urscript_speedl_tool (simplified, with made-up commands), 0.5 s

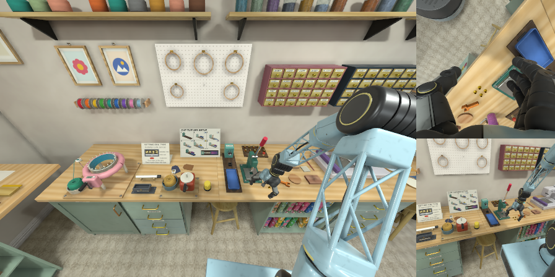R 361 815 555, -13 98 12, -62 -17 77, 107, tips 0 -67 176, 30 64 178, 0 64 178, -30 64 178. Base. Camera 967, 0 59 81, 100 0 0

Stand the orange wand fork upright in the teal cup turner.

speedl(in_tool([-0.225, -0.122, -0.012, -0.18, 0.21, 0.98]), a=5)
rq_move(75)
set_thumb([0.000, 0.000, 0.000])
set_index([0.000, 0.000, 0.000])
set_middle([0.000, 0.000, 0.000])
set_ring([0.000, 0.000, 0.000])
set_base([0.000, 0.000, 0.000])
